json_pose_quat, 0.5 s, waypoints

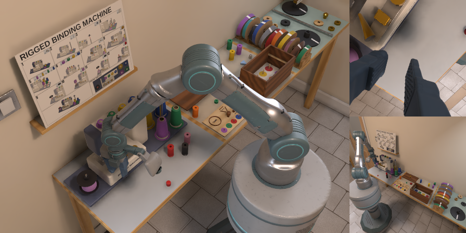R 342 462 148, 4 -5 -100, -79 -61 0, 30. Base. Camera -449 733 1341, 57 -36 -74, -53 -85 0
{"arm": {"position": [0.342, 0.462, 0.148], "rotation": [0.015, 0.897, -0.441, 0.029], "gripper": 0.030}, "base": [0.000, 0.000, 0.000]}

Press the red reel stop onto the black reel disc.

{"arm": {"position": [0.280, 0.305, 0.079], "rotation": [0.097, 0.745, -0.660, 0.010]}}
